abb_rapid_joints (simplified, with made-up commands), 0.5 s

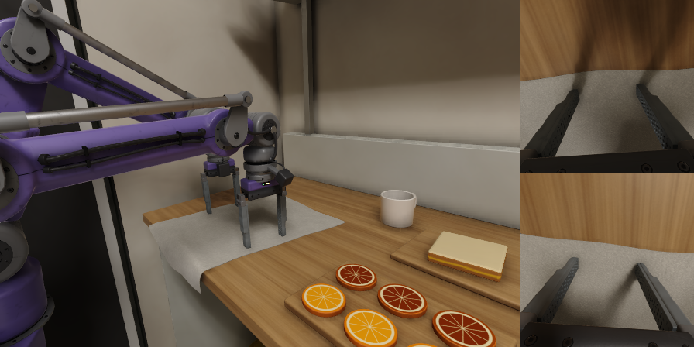R joints -51 57 84 -6 85 -76, 421 366 14, 0 0 -100, -80 -60 0, 80. L joints 52 17 114 6 85 -105, 275 558 14, 0 0 -100, 80 60 0, 80. Torso joints 283. Camera 505 -206 310, -14 96 -25, 99 13 -7
T_ROB_R: MoveAbsJ [-50.5,57.5,83.6,-6.1,85.0,-76.1], v10, fine, tool0;
T_ROB_R: g_MoveTo 79.8;
T_ROB_L: MoveAbsJ [51.5,16.6,114.1,6.3,85.0,-104.9], v10, fine, tool0;
T_ROB_L: g_MoveTo 79.9;
Set_torso [283.1];

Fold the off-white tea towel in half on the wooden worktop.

T_ROB_R: MoveAbsJ [-50.5,57.4,84.1,-6.1,84.9,-76.2], v10, fine, tool0;
T_ROB_R: g_MoveTo 69.8;
T_ROB_L: MoveAbsJ [51.5,16.8,114.5,6.3,85.0,-104.9], v10, fine, tool0;
T_ROB_L: g_MoveTo 69.9;
